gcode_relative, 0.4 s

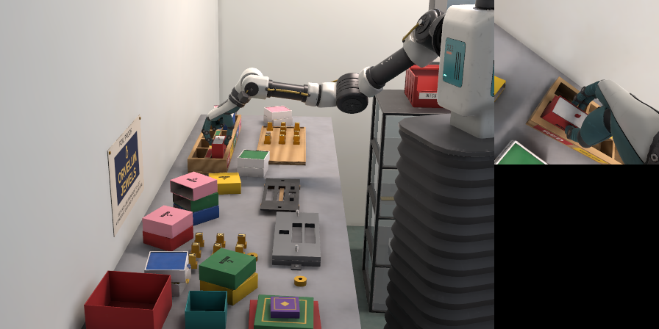R 530 -583 94, 0 0 -100, 94 -34 0, 31, tips 15 24 124, 24 70 125, 6 70 125, -10 42 56, -22 42 51. Base. Camera 973 1390 738, -25 -91 -34, -96 26 0

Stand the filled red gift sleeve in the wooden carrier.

G91 G1 X0.0 Y0.0 Z0.0 A0.0 B0.0 C0.0 S33.2
M100 (thumb) -0.8 -14.2 3.0
M100 (index) 0.5 9.2 2.1
M100 (middle) 0.3 8.4 1.9
